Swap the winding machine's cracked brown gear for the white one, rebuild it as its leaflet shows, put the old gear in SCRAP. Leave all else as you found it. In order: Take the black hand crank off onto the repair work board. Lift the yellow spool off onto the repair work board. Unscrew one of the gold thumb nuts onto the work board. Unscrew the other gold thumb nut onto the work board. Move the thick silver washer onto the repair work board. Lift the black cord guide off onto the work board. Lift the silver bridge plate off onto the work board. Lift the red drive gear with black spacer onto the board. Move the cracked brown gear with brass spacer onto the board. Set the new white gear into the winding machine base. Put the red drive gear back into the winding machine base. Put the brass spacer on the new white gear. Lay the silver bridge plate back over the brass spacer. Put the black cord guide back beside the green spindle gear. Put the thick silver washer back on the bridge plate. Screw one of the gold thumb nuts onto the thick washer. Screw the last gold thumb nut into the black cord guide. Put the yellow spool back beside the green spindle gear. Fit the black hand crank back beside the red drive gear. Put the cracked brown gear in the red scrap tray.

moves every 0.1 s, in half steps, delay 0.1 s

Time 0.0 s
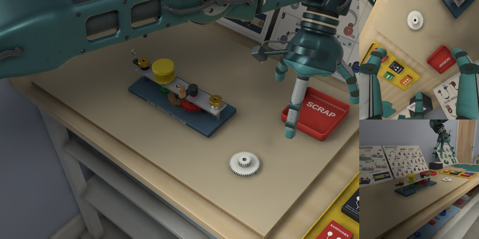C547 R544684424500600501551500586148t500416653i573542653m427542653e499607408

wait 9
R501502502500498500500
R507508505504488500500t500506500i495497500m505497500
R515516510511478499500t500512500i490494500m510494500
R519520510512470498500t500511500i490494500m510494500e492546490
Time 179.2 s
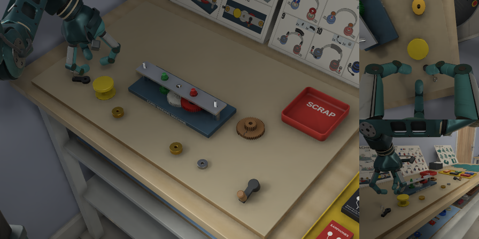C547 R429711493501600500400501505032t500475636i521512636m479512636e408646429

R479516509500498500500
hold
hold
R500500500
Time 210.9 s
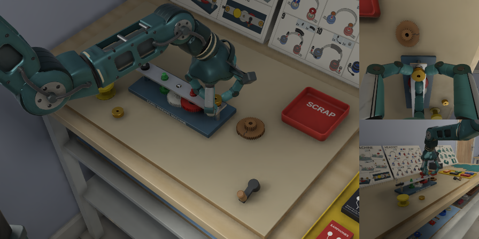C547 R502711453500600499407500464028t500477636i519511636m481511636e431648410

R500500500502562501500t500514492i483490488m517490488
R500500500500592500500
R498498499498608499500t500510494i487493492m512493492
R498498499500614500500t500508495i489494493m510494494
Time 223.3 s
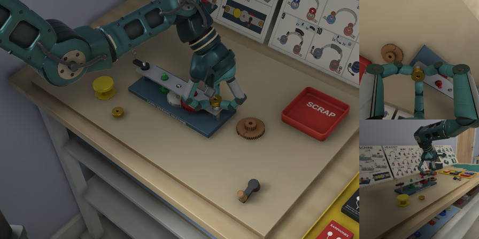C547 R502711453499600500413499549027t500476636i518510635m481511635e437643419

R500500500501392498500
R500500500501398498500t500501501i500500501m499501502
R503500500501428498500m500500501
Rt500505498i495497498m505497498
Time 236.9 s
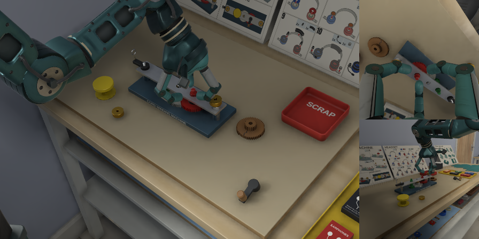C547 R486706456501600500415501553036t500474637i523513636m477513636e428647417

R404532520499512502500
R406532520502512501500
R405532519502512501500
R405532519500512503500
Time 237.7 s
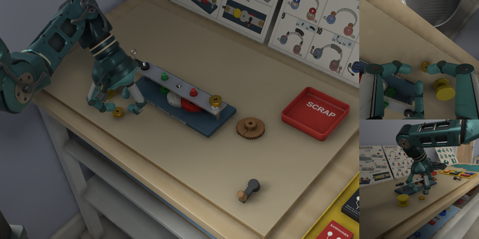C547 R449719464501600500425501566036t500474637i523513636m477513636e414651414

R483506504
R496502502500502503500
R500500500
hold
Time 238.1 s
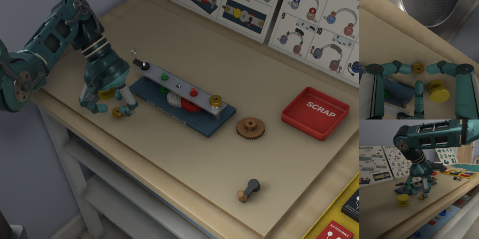C547 R446720464500600500426500567036t500474637i523513636m477513636e413651414

hold
R500514500
R501528498
R501530498
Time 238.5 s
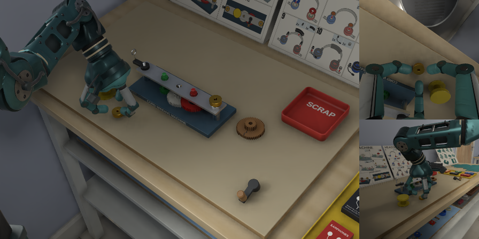C547 R446722464500600500426500567036t500474637i523513636m477513636e413650415

R501522498
R500512500
R500504500
hold
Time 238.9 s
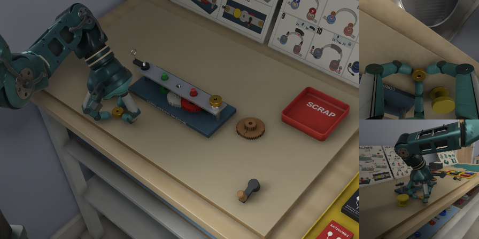C547 R446726464500600500426500567036t500474637i523513636m477513636e413650415

Rt500503499i498499500m502499500
R500500500t500505499i496498500m504498500
Rt500505500
Ri496498500m504498500
Rt500503500i496498500m504498500
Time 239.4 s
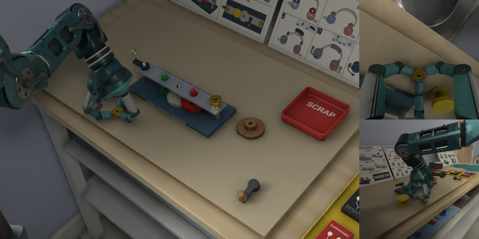C547 R446726464500600500426500567027t500479636i519511636m481511636e413650415

Rt500499499i499499499m501499499
Rt500501498i496498497m504498497
Rt500504497i493496495m506496495
Rt500505497m507496496
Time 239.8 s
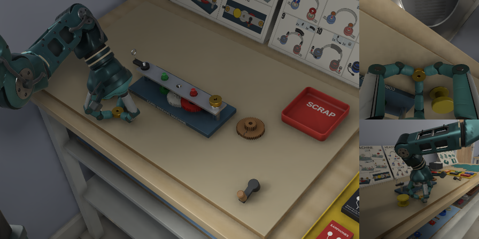C547 R446726464500600500426500567024t500479635i517510635m483510635e413650415

Rt500506498i493496497m507496497
hold
hold
Rt500505497i493496496
R500496500
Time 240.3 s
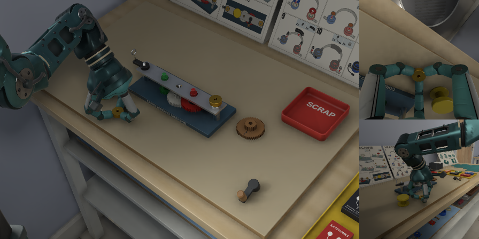C547 R446726464500600500426500567022t500480636i517510636m484509635e413650415

R500476500500498500500
R502452501500496500500
R505426510500494500500
R513408519500494500500
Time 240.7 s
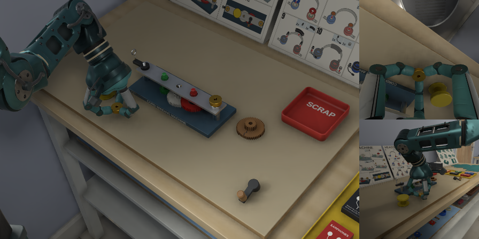C547 R446721464500600500425500566022t500480636i516510636m484509636e413651414

R526410541
R539424559
R548452579500502500500
R553478585500506500500
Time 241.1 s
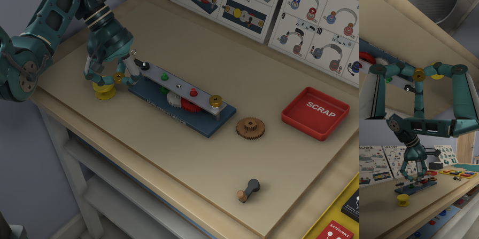C547 R451703472500600500423500564022t500480636i516510636m484509636e416648421

R550508577498506499500
R540528561500504500500
R521536534
R508530512501502498500i494495496m506495496
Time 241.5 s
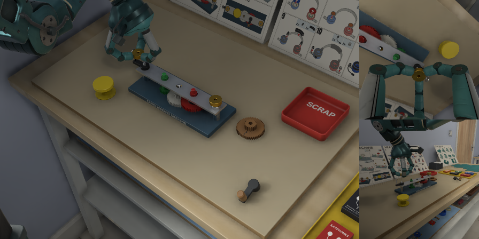C547 R461703488500600499425500567022t500480636i516510636m484509636e424639438

R502518501i494495496m506495496
Ri494495496m506495496
Ri494495496m506495496
Ri494495496m506495496
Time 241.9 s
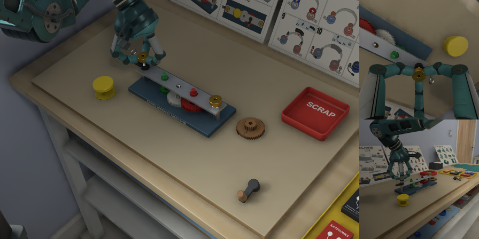C547 R462707489500600500426500567022t500480636i516510636m484509636e425636441

Ri494495495m506495496
R498500499i494495495m506495496
Ri494495496m506495496
Ri494495496m506495496
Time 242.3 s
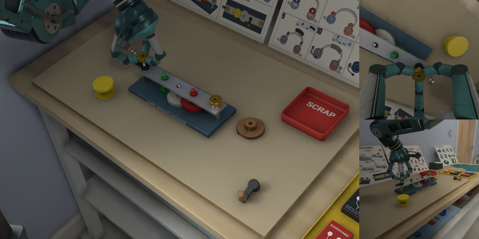C547 R462707489501600500426500567022t500480636i516509635m484509636e425637441

Ri494495496m506495496
Ri494495496m506495496
Ri494495496m506494496
R502502501i494494496m506494496
R500504503i494494496m506494496
R500508503i494494496m505494496
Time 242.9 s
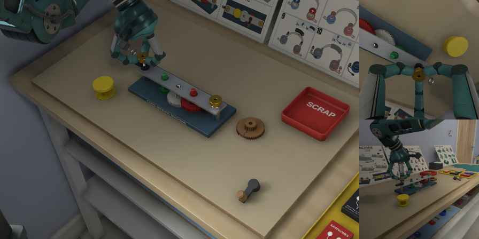C547 R462708489501600500426500567022t500480636i516509635m484509635e425637441

R500510500i494494496m505494496
R500512500i494494496m505494496
R500510500i494494496m505494496
R500506500i495494496m505494496
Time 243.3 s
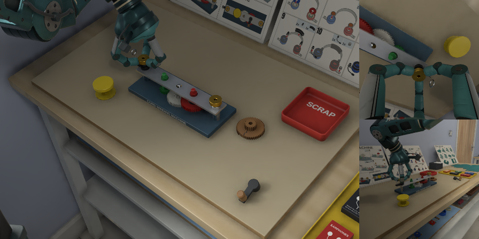C547 R462710489501600500426500567022t500480636i516509635m484509635e425636442

Ri494494496m505494496
Ri494494496m505494496
Ri494494496m505494496
Ri495494496m505494496
Ri495494496m505494496
Ri495494496m505494496
Ri495494496m505494496
R502500501500506500500t500504498i496495497m504496497
R502500501500534500500t500501499i498498499m501498499
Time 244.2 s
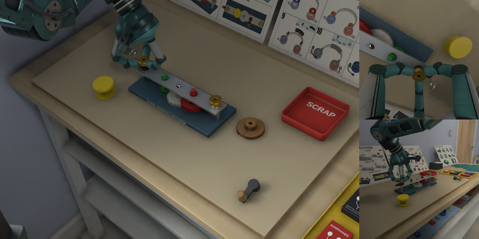C547 R462710489501600500426500567022t500480636i516510635m484509635e425636442

R502500501502564501500t500501500i499500500m501500500
R502502501502580501500t500501500
R500502500500578500500t500500499i500500499m500500499
R500500500499550502500t500499500i501500500m499501500
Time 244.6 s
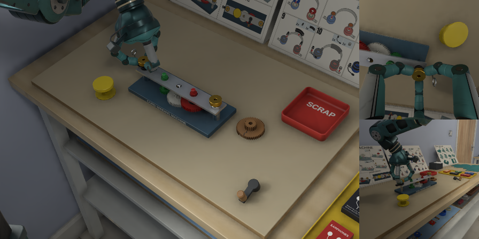C547 R462710490500600501456499590023t500479636i517510636m483510636e430629448

R498500499499512502500t500498500i502501500m497501500
R497500500499460502500t500498500i502501500
R497500500500418500500t500498500
R498500499500396500500
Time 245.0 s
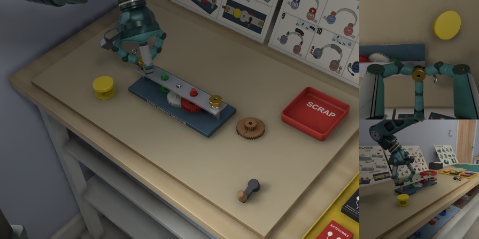C547 R462711490500600500466500594028t500477636i519511636m481511636e431627451

R500500497498390499500
R500500497498388499500t500501500
R500500500500394500500t500503501i499499501m501499501
R500500500501430498500t500502500i499499500m501499500
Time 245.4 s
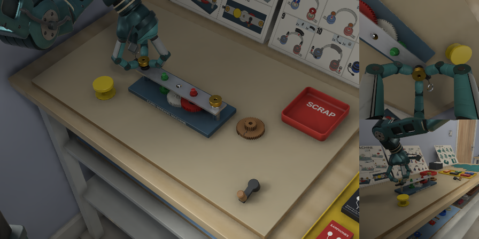C547 R462710490500600500410500543029t500476636i520511636m481511636e423640437

R501500498501478498500t500506497i493496496m507496496
R500502500500536500500t500510494i486492491m513493491
R499502502500584500500t500507496i489494493m509495494
R500500503500606500500
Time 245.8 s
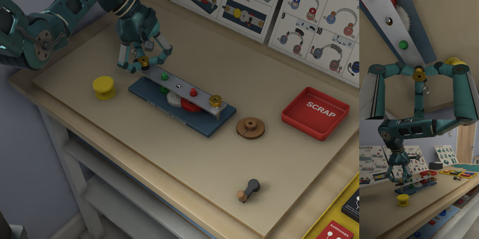C547 R462711489500600500403500524022t500480635i517510635m484509634e422642433

R500500503500612500500t500506497m508495495
R500498503500610500500t500507496i489494493m509495494
R500498503500606500500i490494493
R500498503500574500500t500503498i495497497m504498498
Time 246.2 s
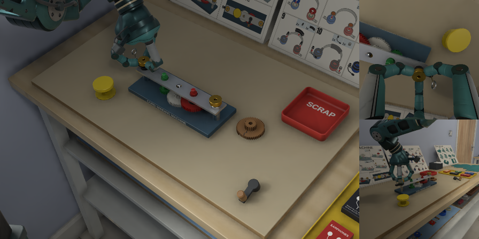C547 R462711489500600501447500585022t500480635i517510635m484509634e429631447

Rt500499500i500500501m500500501
R499498502499478502500t500499500i501501500m499501500
R499500502499430502500t500499500i501501500m498501500
R500500500500400500500
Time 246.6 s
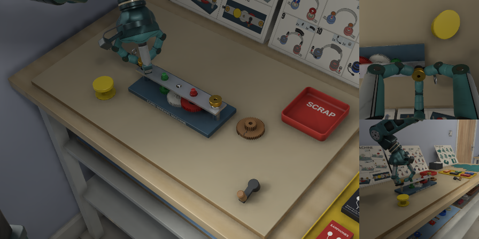C547 R462711490500600500470500595025t500478635i518510636m484509635e432626451

R500500500500390500500
R498500499498388499500
R498500499498388499500t500500501i501500501m498501502
R500500497498416499500t500501501m499501502
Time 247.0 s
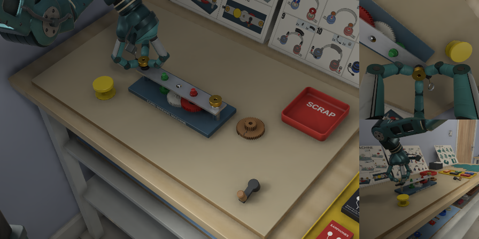C547 R462710490500600500412500548027t500478635i519511635m482510634e424639438

Rt500507497i492495496m506496497
R500502500503520500500t500512493i485491490m514492490
R499502502503572500500t500514491i483490487m517490487
R499500502500602500500t500508496i489494493m510494494
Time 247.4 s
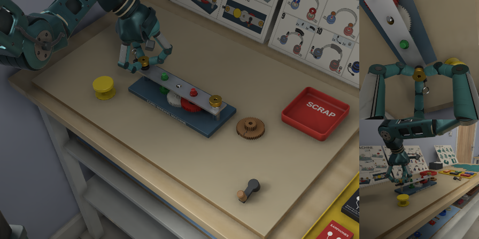C547 R462711489500600500402500520022t500481635i517510635m484509634e421643432

R499500502500612500500t500506497i491495495m508496496
R499498502500610500500t500507497
R499500502500606500500m508495495
R499500502499586502500t500504498i495497497m505497497
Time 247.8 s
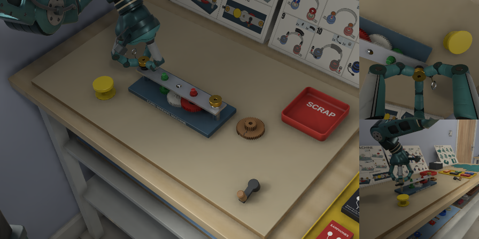C547 R462711489501600501442500582021t500481635i517510635m484509635e428633445

R499500502499546502500t500500499i499499500m501500500
R499500502499496502500t500499500i501500500m499500500
R499500502499444502500t500499500m499501500
R497500500500410500500t500499500i501501500m498501500
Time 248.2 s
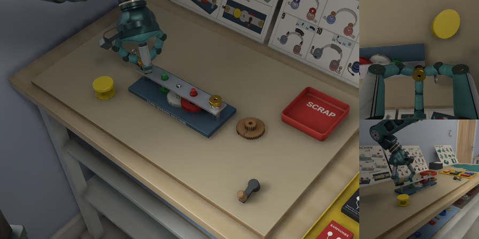C547 R462711490500600500473500596024t500479635i518510635m484509635e433625452

R498500499500396500500
R498500499498390499500t500500499i501500499
R500500500498388499500
R500502497498402499500t500500501i498499501m501500501
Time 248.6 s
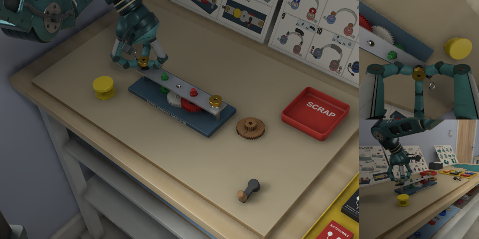C547 R462710490500600500417500555027t500478636i519511635m482510635e424638440

R500502497501444498500t500504500i496498499m504498499
R501500498501494498500t500509496i489494494m511494493
R502500501502552501500t500513493i485491489m515491489
R502500501502592501500t500508495i490494493m510494493
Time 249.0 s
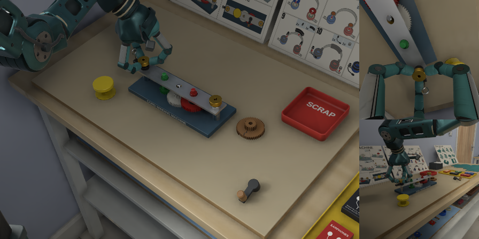C547 R462711489500600500401500516023t500480635i518510635m484509635e421643431

R500500503500610500500t500506496i492495495m507496495
R502498501500612500500
R500498500500608500500
R500498500499598502500t500505497i494496496m506497496
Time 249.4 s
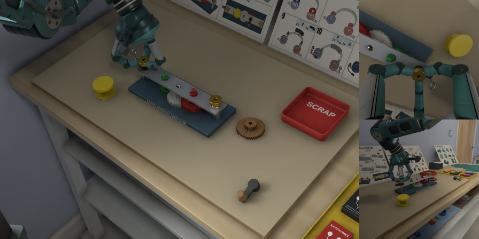C547 R462711490500600501436500577021t500480635i517510635m485509634e427634444

R500498500499562502500t500502499i498499499m502499499
R500498500499518502500t500499500i501500500m500500499
R500498500499464502500t500499500m499500500
R497500500500422500500t500498500i501501500m499501500
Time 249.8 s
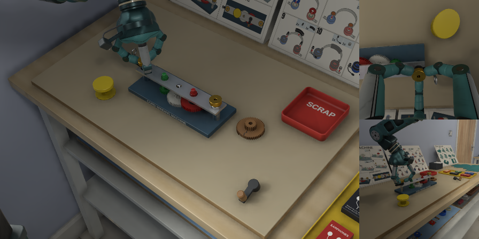C547 R462711490500600500476500597023t500479635i518510635m484509635e433624452

R498500499500398500500
R498500499500392500500
R500500500498388499500
R498502499498392499500t500502501i500500501m499500502
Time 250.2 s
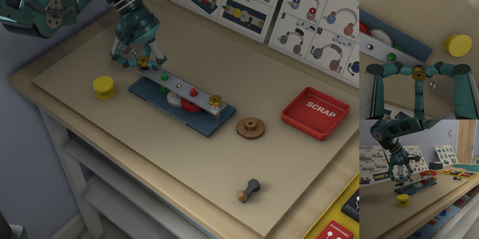C547 R462710490499600500421499562026t500477635i519511635m483510635e425637441

R500500497498426499500t500502500i499499500m500500501
Rt500507497i492495496m508496496
R500502500503530500500t500511493i485492490m514492490
R500502503503580500500t500508495i489494493m511494492
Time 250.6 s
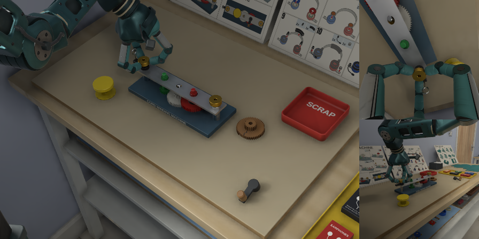C547 R462710489500600499401500514024t500479635i518510635m484509635e421643431

R500500503500606500500t500507496m510494493
R500500503500612500500
R500500503500610500500t500508496i489494493m511494493
R500500503500606500500i490494494m510494493
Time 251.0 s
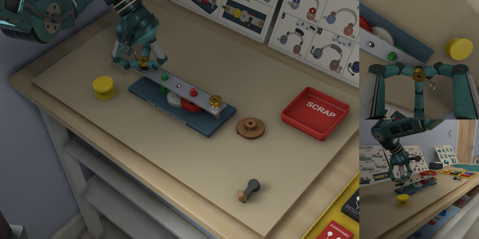C547 R462711489500600501430500572021t500480635i517510634m485509634e426635443

R499498502499578502500
R499498502499538502500t500507497i491495495m509495494
Rt500506497i492495496m508495495
Ri492496496
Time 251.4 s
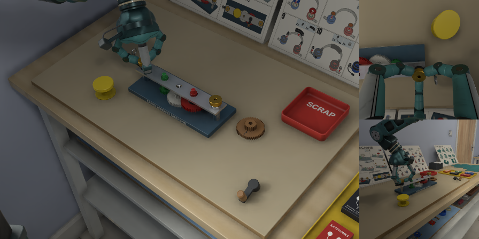C547 R462711489500600500477500597021t500480635i517510634m485509634e433624453

Rt500505497i493496496m507496496
Rt500503499i497498498m504498498
Rt500500499i499500500m501500500
R499500502500474500500t500499500i501500500m499500500
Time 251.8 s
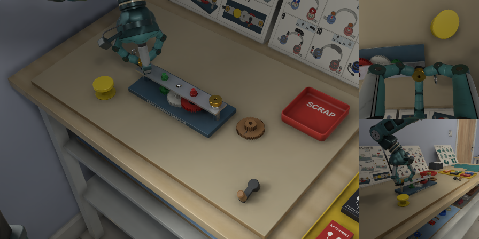C547 R462711489500600500477500597022t500480635i517510635m484509635e433624453

R499502502500434500500t500499500i501501500
R499502502500406500500t500499499m499501499
R497500500498394499500t500499499
R498500499498390499500
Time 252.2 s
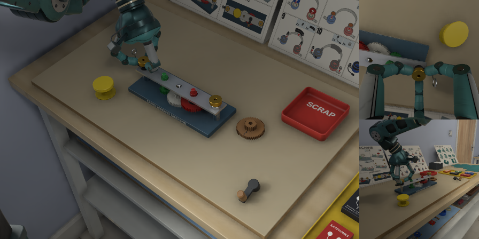C547 R462711490500600501442499581026t500478635i518511635m483510635e428632446

R500500497500388500500
R501500498500408500500t500502501i499499500m500500501
R501500498500452497500t500507498i492495495m507496496
R500502500501506498500t500512494i485492490m514492491
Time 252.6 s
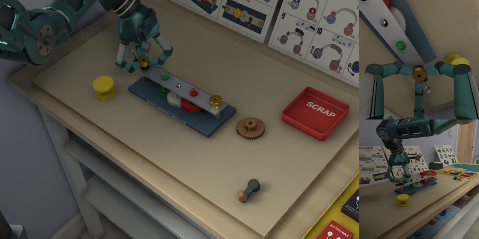C547 R462711490500600500402500519027t500477635i519511635m482510635e421643432

R500502500502562501500t500511494i485491490m515492490
R500500500502598501500t500506496i490494494m509495494
R500500500500612500500t500506497
R500500500500610500500t500507497i490494494m510494494
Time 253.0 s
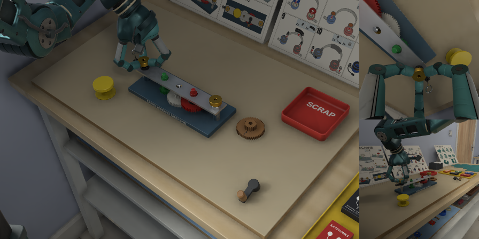C547 R462711490500600501413499549021t500481634i516509634m485509634e423639438

R500498500499606502500t500508496i489494493m510494493
R500498500499592502500t500505498i493496496m507496496
R498500499499554502500t500501499i498499499m502499499
R498500499500506500500t500499500i501500500m499500500
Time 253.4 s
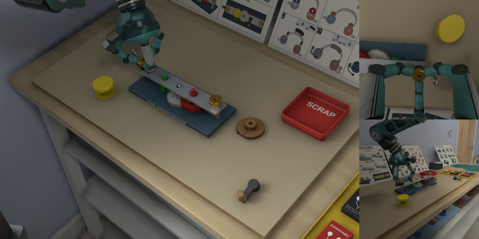C547 R462711490500600500470500595021t500480635i516509634m485509634e432626451

R497500500500452500500t500499500
R497500500500414500500t500499500i501500500m499501500
R500500500500394500500
R500500500498388499500m500500499
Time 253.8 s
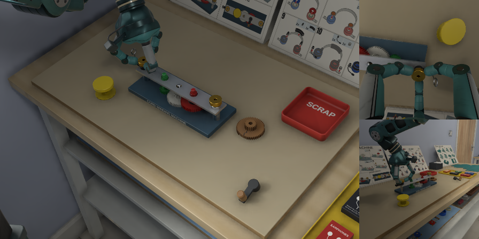C547 R462711490500600500449499586025t500478635i518510635m483510635e429631447

R500500500498388499500
R500500500500396497500t500500501i499500502m500500502
R501500498501434498500t500503500i498499499m502499500
R501500498501482498500t500508497i490494494m509495495
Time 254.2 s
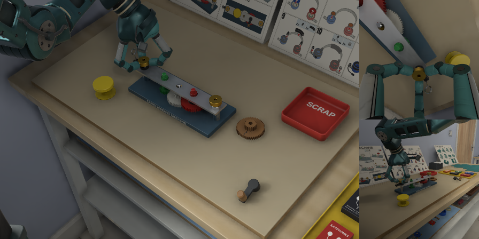C547 R462711490500600500403500524026t500478635i519511636m483510635e422642433

R502502501500542500500t500512493i485491489m514492490
R500502503500586500500t500508495i489494492m510494493
R500500503500608500500t500507496i490494493m509495494
R500498503501612498500
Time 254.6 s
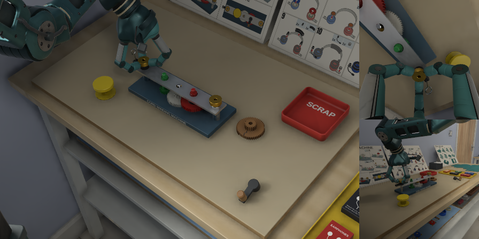C547 R462711489500600500409500542021t500480635i517510634m485509634e423640437

R502498501500608500500t500508496i489494493m509495494
R502498501500602500500t500508496i490494494m509495495
R500498500499572502500t500503498i495497497m504498498
Rt500499500i499500500m501500500
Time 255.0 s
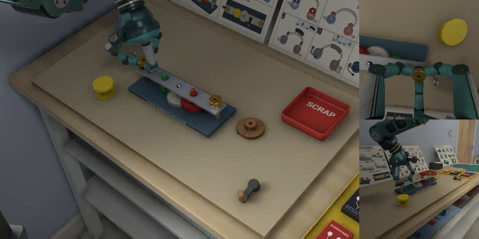C547 R462711490501600501464500593021t500480635i517510634m485509634e431627450

R500500500499478502500t500499500i501500500m499500500
R500500500500432500500t500499500i501501500m499501500
R497500500500404500500
R498500499500394500500
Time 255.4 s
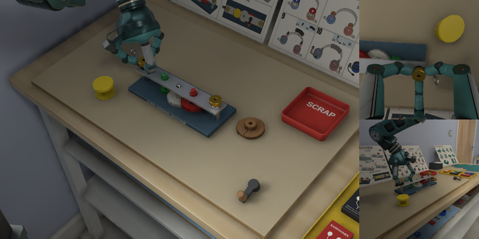C547 R462711490500600500456500590025t500477636i518511635m484509635e430629449

R498500499498390499500t500500499m500500499
R501502498498388499500
R501500498500412497500t500503500i498499500m501499500
R501500498501456498500t500508497i491495495m508496496
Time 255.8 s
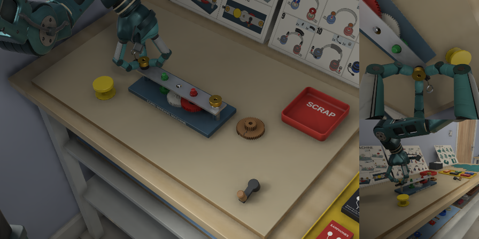C547 R462711490500600500405500532026t500477635i519511635m483510634e422641435

R498500499502514501500t500512494i485491490m514492491
R500502500502568501500t500511494
R500502500500600500500t500507497i490494494m510494494
R500500500500610500500t500506497i491495494
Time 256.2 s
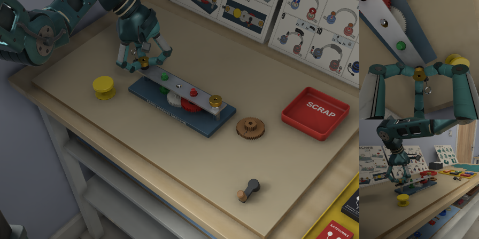C547 R462711490500600501406500534021t500481634i517510635m485509634e422641435

R498500499500610500500i490494494
R497500500499604502500
R497500500499588502500t500504497i493496496m506496496
R497500500499550502500t500501499i498499499m502499499
